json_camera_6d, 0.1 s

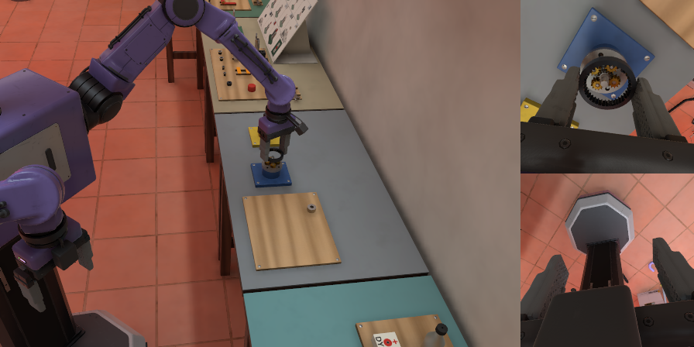R -343 187 836, -7 75 65, -53 53 -66, 94. L 39 -61 1401, -7 76 65, -83 33 -46, 57. Camera 956, 7 -75 -65
{"right": {"position": [-0.343, 0.187, 0.836], "rotation": [0.843, 0.394, -0.365, -0.533, 0.527, -0.662], "gripper": 0.094}, "left": {"position": [0.039, -0.061, 1.401], "rotation": [0.560, 0.568, -0.603, -0.826, 0.326, -0.461], "gripper": 0.057}}

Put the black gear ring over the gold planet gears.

{"right": {"position": [-0.343, 0.187, 0.836], "rotation": [0.843, 0.395, -0.366, -0.534, 0.526, -0.662], "gripper": 0.094}, "left": {"position": [0.037, -0.052, 1.418], "rotation": [0.560, 0.572, -0.600, -0.826, 0.327, -0.459], "gripper": 0.047}}
